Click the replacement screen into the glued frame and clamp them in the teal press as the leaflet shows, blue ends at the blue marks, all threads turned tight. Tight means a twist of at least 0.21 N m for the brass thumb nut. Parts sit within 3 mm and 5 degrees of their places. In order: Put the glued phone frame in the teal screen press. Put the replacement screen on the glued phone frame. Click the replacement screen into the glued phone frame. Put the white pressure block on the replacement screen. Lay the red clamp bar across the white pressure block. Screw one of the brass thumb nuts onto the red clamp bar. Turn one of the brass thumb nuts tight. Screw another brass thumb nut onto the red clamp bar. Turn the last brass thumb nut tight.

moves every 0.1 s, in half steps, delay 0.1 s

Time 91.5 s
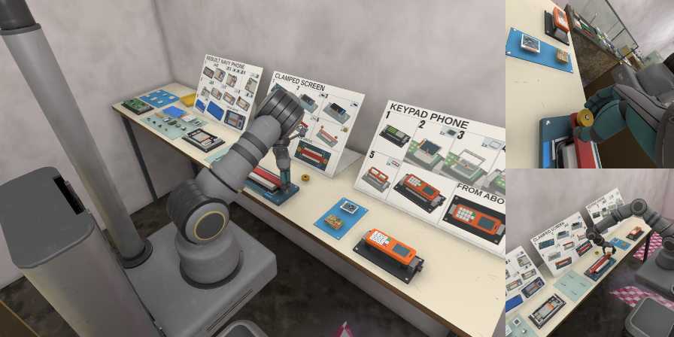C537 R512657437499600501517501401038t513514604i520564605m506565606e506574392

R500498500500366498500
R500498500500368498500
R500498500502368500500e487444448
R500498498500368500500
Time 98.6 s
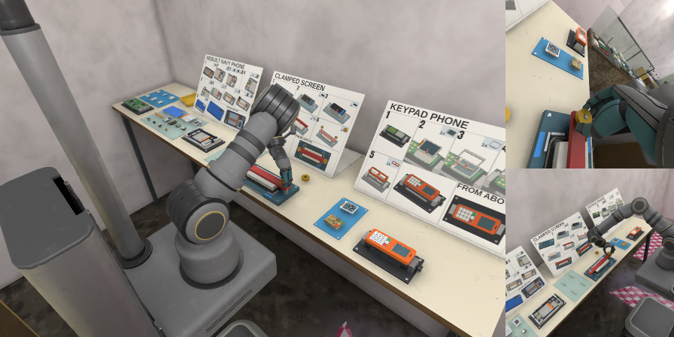C537 R512656437500600500501500400022t513522604i520557606m505556605e507575393

R504502499500622500500t502507499i499495499e538524472
R504500499500600500500e542524463
R502500500500568500500t502508498
R502500500500536500500t502507498e521512478
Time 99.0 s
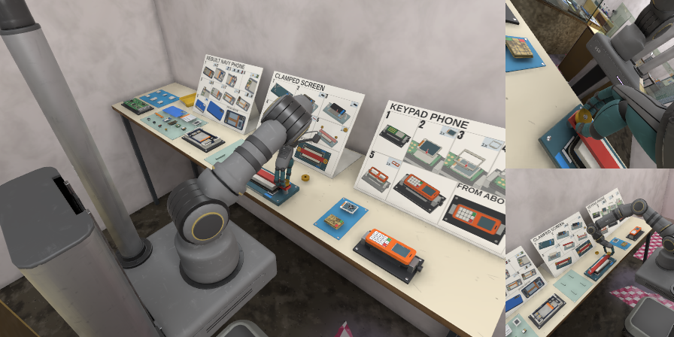C537 R512656437500600500434500424023t513521604i519557606m505556605e513579388

Ri500496499
Rt503506499m500498499
Rt503509498i499495499m500497499
Rt503508498
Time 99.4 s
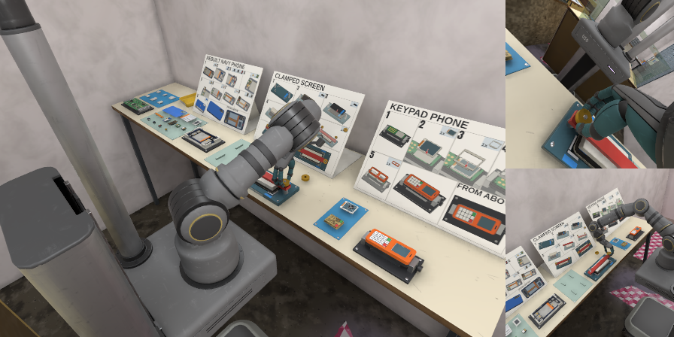C537 R512656437500600500427500431023t513521604i520557605m505556605e515580386

Rt501504499i500497499m500498499
Rt500501500i501500500m500499500
Rt500499500i500501500m500501500e507508494
Rt500498500i500502500m500502500
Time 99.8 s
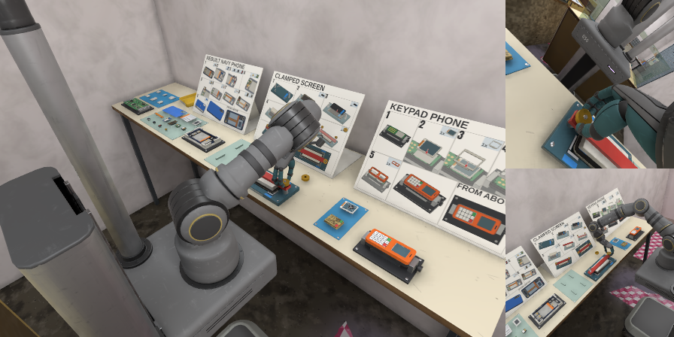C537 R512656437500600500427500431024t513520604i520558606m505557605e515580386

R501500498500490502500t500498500i500502500m500503500
R502500500500468502500t500497500i500503500m500503500e499510511
R500500500500436500500t500495500i500506500m500507500
R500500502500404500500m500505500
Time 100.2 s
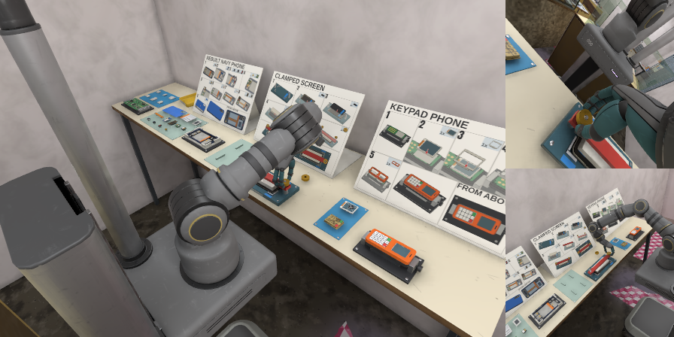C537 R512657437499600500441500419032t512517604i520562606m505562605e515582387

R500498500500380500500i500503500
R500498500500370500500
R500498500500366498500
R498498500502366500500
